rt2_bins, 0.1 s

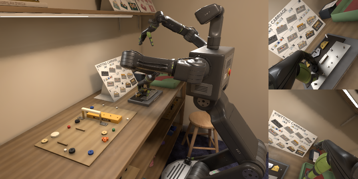R 562 -177 385, 0 0 -100, 100 0 0, 96, tips 15 -12 123, 21 106 124, 4 106 125, -13 107 122, -28 104 102. L 448 10 54, -1 0 -100, -98 18 1, 30, tips 16 -24 124, 24 -69 125, 6 -69 126, -10 -40 64, -22 -40 57. Base. Camera -220 1031 574, 56 -74 -37, -80 -59 -1

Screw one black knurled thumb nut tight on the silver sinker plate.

0 128 128 128 128 128 128 0 128 128 128 128 128 128 128 128 128 128 128 128 128 128 128 128 128 128 130 127 170 176 128 128 128 128 128 128 128 128 128 128 128 129 128 128 128 128 128 128
